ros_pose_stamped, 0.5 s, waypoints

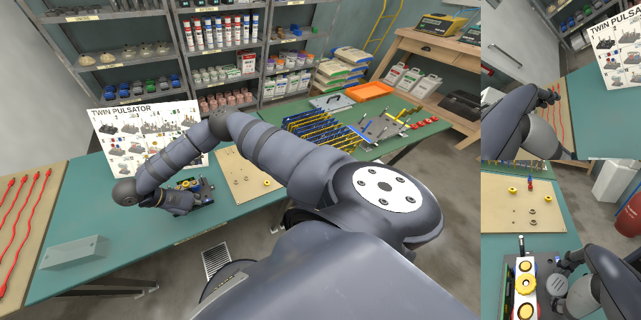R 436 -67 51, 29 -20 -93, -73 -68 -9, 32, tips 11 24 124, 25 70 126, 7 72 126, -10 42 56, -22 41 51. L 574 265 348, 0 0 -100, -100 0 0, 96, tips 15 12 123, 21 -106 124, 4 -106 125, -13 -107 122, -28 -104 102. Base. Head -39 51. Camera 110 -48 614, 49 -39 -78, -63 -78 0
right_pose: {position: {x: 0.4362, y: -0.0669, z: 0.0512}, orientation: {x: 0.898, y: -0.401, z: 0.178, w: 0.032}}
right_gripper: {position: 0.0325}
right_thumb: {thumb_x: 0.0107, thumb_y: 0.0237, thumb_z: 0.1239}
right_index: {index_x: 0.0250, index_y: 0.0705, index_z: 0.1261}
right_middle: {middle_x: 0.0067, middle_y: 0.0719, middle_z: 0.1258}
right_ring: {ring_x: -0.0100, ring_y: 0.0421, ring_z: 0.0563}
right_little: {little_x: -0.0215, little_y: 0.0414, little_z: 0.0513}
left_pose: {position: {x: 0.5739, y: 0.2647, z: 0.3478}, orientation: {x: 0.707, y: -0.707, z: 0.000, w: 0.000}}
left_gripper: {position: 0.0960}
left_thumb: {thumb_x: 0.0151, thumb_y: 0.0120, thumb_z: 0.1231}
left_index: {index_x: 0.0211, index_y: -0.1057, index_z: 0.1242}
left_middle: {middle_x: 0.0040, middle_y: -0.1062, middle_z: 0.1253}
left_ring: {ring_x: -0.0125, ring_y: -0.1069, ring_z: 0.1215}
left_little: {little_x: -0.0281, little_y: -0.1044, little_z: 0.1022}
base: {forward: 0.0000, left: 0.0000, turn_left: 0.000}
head: {pan: -0.678, tilt: 0.890}

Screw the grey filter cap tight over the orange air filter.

right_pose: {position: {x: 0.4363, y: -0.0675, z: 0.0510}, orientation: {x: 0.898, y: -0.401, z: 0.178, w: 0.030}}
right_gripper: {position: 0.0448}
right_thumb: {thumb_x: 0.0133, thumb_y: 0.0172, thumb_z: 0.1239}
right_index: {index_x: 0.0240, index_y: 0.0767, index_z: 0.1251}
right_middle: {middle_x: 0.0066, middle_y: 0.0774, middle_z: 0.1249}
right_ring: {ring_x: -0.0099, ring_y: 0.0393, ring_z: 0.0595}
right_little: {little_x: -0.0205, little_y: 0.0384, little_z: 0.0543}
left_pose: {position: {x: 0.5738, y: 0.2652, z: 0.3476}, orientation: {x: 0.707, y: -0.707, z: 0.000, w: 0.000}}
head: {pan: -0.675, tilt: 0.889}
